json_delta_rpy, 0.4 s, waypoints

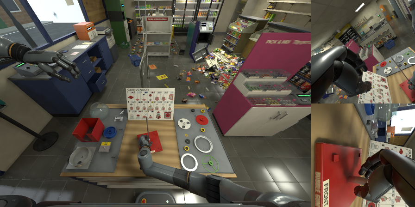R 471 54 57, 54 -47 -70, 65 76 0, 30, tips 18 23 123, 25 67 124, 6 72 124, -13 41 60. L 520 362 571, 9 -40 -91, -19 90 -40, 24, tips 17 -26 124, 25 -67 124, 6 -67 125, -13 -40 67. Base. Head 0 46. Camera 131 1 811, 70 0 -72, 0 -100 0

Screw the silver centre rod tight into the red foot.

{"right": {"position": {"x": -0.4, "y": 1.6, "z": 0.2}, "rotation": {"roll": 0.0, "pitch": 0.0, "yaw": 0.3}, "grip": 0.34, "thumb": {"thumb_x": -1.2, "thumb_y": -1.7, "thumb_z": 0.7}, "index": {"index_x": 0.5, "index_y": 4.6, "index_z": 0.9}, "middle": {"middle_x": 0.0, "middle_y": -1.0, "middle_z": 0.6}, "ring": {"ring_x": 0.2, "ring_y": -1.2, "ring_z": 5.4}}, "left": {"position": {"x": 0.1, "y": -0.1, "z": 0.0}, "grip": 0.26, "thumb": {"thumb_x": 0.0, "thumb_y": -0.4, "thumb_z": 0.3}, "index": {"index_x": 0.2, "index_y": 0.2, "index_z": 0.0}, "middle": {"middle_x": 0.0, "middle_y": 0.1, "middle_z": 0.0}, "ring": {"ring_x": -0.2, "ring_y": 0.5, "ring_z": -0.4}}}
